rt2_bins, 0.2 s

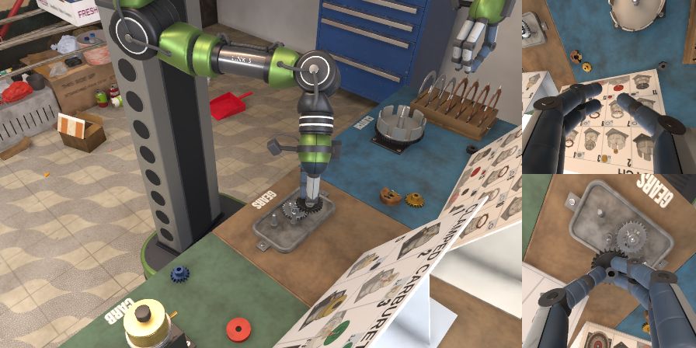R 462 -221 97, 0 0 -100, -47 88 -1, 6, tips 0 -12 145, 12 11 146, -12 12 147. L 636 156 263, 1 -29 -96, 45 86 -26, 18, tips 0 18 145, 12 -17 146, -12 -17 146. Base. Camera 686 -754 656, -40 64 -66, 85 53 -1

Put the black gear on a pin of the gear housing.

0 119 123 124 129 129 127 255 128 128 128 128 128 128 128 128 128 128 128 128 128 128 128 219 128 128 128 128 128 128 128 128 128 128 128 128
